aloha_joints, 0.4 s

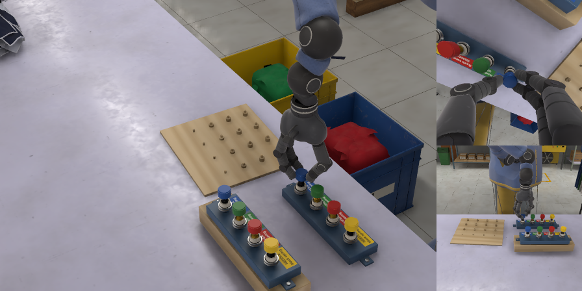R joints -19 130 6 122 -55 22 -118, 578 -519 995, 0 1 -100, -24 -97 -1, 19, tips 0 -23 176, 15 19 177, -15 18 178. Torso joints 626. Base. Camera 1848 -162 2124, -71 -32 -62, -38 92 -4
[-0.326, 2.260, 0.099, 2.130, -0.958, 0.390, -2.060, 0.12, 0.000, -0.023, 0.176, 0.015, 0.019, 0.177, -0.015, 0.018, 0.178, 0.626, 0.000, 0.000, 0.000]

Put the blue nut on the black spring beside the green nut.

[-0.341, 2.208, 0.153, 2.123, -1.023, 0.379, -1.278, 0.03, 0.000, -0.011, 0.172, 0.015, 0.011, 0.175, -0.015, 0.009, 0.175, 0.625, 0.000, 0.000, 0.000]
